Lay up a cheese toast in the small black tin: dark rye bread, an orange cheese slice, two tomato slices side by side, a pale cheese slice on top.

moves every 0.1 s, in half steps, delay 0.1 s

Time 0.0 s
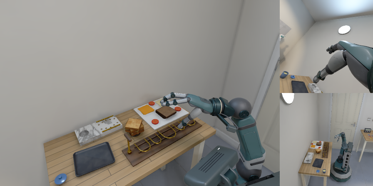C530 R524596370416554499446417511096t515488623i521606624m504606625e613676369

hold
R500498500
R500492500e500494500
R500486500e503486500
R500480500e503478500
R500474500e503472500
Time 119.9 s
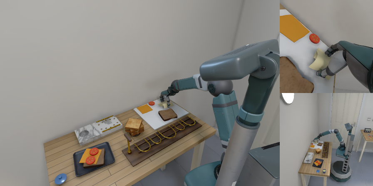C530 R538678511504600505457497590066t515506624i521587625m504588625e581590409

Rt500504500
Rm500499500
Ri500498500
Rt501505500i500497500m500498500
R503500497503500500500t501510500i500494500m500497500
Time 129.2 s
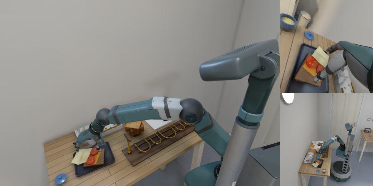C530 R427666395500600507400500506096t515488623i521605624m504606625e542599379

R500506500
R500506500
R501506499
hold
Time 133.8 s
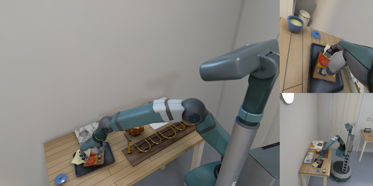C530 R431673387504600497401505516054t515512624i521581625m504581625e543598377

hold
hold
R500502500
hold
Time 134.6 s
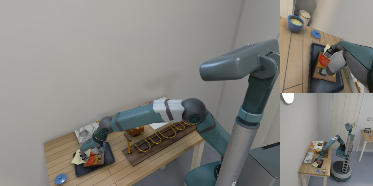C530 R432674387504600497401505516054t515512624i521581625m504582625e543598377

R511500499
R511500499
R511502499
R510502498
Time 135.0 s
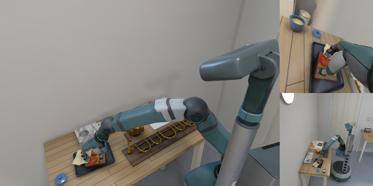C530 R434674387504600497401505516054t515512624i521581625m504582625e545596376

R506500500
hold
hold
R500496500t500506500i500494500m500494500
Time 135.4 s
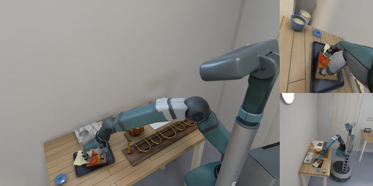C530 R435674387504600497401505516054t515512624i521581625m504582625e546596376

R500490500t500512500i500488500m500488500
R496488504501498499500t500512500i500488500m500488500
R492488509503498497500t500503500i500498500m500499500
R483490517504496496500t501515497i500491498m500496499
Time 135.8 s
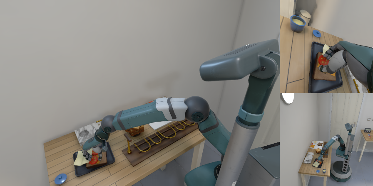C530 R434672387505600498401505515033t515523624i521570625m504571625e546596376

R474494523505492494500t500502500i500497500m500496500
R469500526507490493500t500502500m500495500
R469504526507492493500t500503500i500497500m500498500
R476506521505494494500t502519494i499487496m500494498
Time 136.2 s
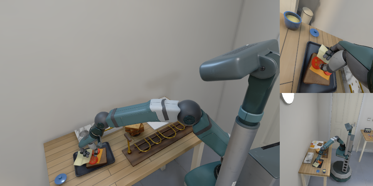C530 R428671393511599503401511509024t515528624i521566625m504568625e538603379

R484508515503494497500t500504499i500497499m500498499
R492504509503496500500t499493502i500505502m500501501
R496502504i501509503
Ri500505501
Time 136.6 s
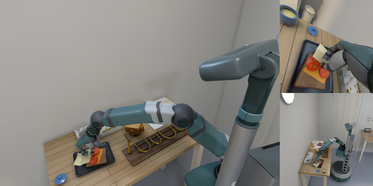C530 R426672395512599505401512506022t515529624i521566626m504567625e535606380

R500500503500500500500
hold
hold
R503504500
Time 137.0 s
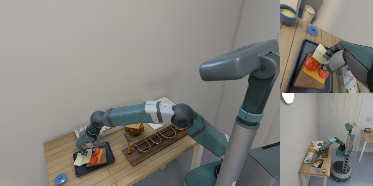C530 R426673395512599506401512506026t515526625i521567625m504568626e535606380

R504510498
R503510500
R503508500
R503506500
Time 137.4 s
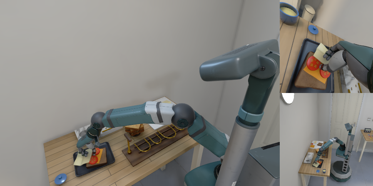C530 R426675395512599506401512506026t515526625i521567625m504568626e535606380

R501504501
hold
hold
hold
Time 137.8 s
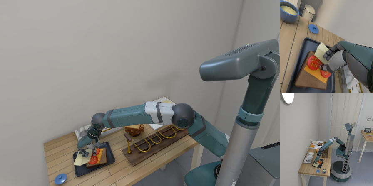C530 R426675395512599506401512506026t515526625i521567625m504568626e535606380

R497500500t500506500i500495500m500494500
R494502500
R494502500t500506500i500495500m500494500
R494502500t500506500i500495500m500494500
R496502502502500504500t500506500i500495500m500494500
